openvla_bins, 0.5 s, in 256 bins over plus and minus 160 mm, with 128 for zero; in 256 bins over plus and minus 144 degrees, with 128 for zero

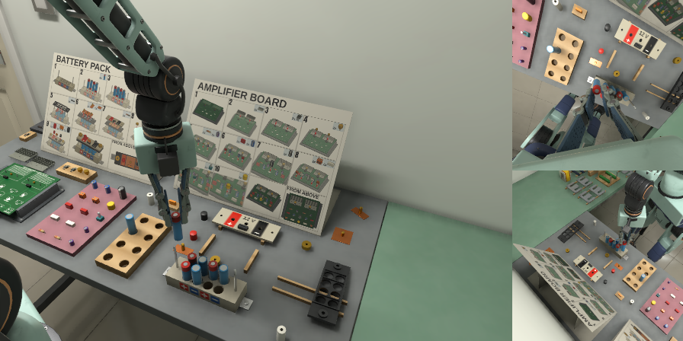R -156 83 742, -2 80 60, 96 -15 23, 17. Base. Camera 675, 2 -80 -59

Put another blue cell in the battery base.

172 168 96 128 125 126 17 128 128 128
